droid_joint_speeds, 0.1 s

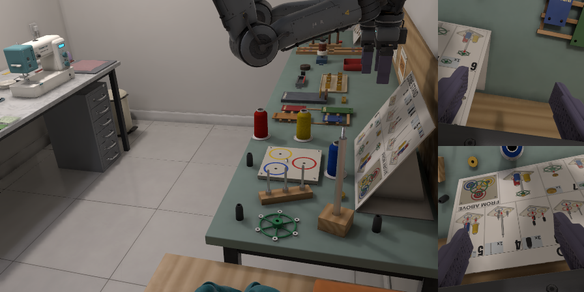R joints 14 -7 -32 93 6 -109 27, 450 -6 339, 0 0 -100, 0 100 0, 94. L joints 0 1 7 100 6 -100 -13, 427 306 263, 0 0 -100, 0 100 0, 94. Torso joints 776. Base. Camera 347 -1099 688, -28 84 -47, 96 28 -7

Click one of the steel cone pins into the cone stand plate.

[-0.10, 0.06, -0.01, 0.07, 0.00, 0.04, 0.00, 0.00, -0.01, 0.00, 0.00, 0.01, 0.00, 0.00, 0.00, 0.00, -0.001, 0.000, 0.000, 0.00]
